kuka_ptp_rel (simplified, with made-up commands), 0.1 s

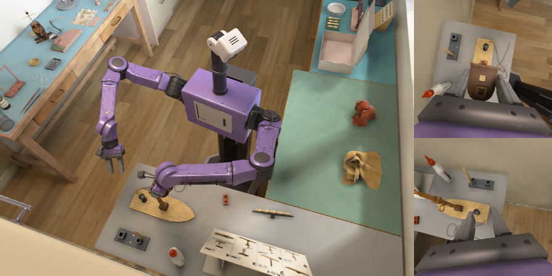R joints 148 65 37 112 92 59 -11, 553 -272 297, 49 30 -82, 52 -86 0, 38. L joints 113 20 81 81 96 82 -44, 542 -43 322, 9 -41 -91, -98 -19 -1, 60. Torso joints 812. Base. Camera 768 409 1380, -43 -31 -85, -49 87 -7

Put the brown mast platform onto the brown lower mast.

L: PTP_REL {A1 -0.25, A2 0.29, A3 0.28, A4 0.87, A5 -0.44, A6 -1.60, A7 1.03}
L: GRIP(44.9)
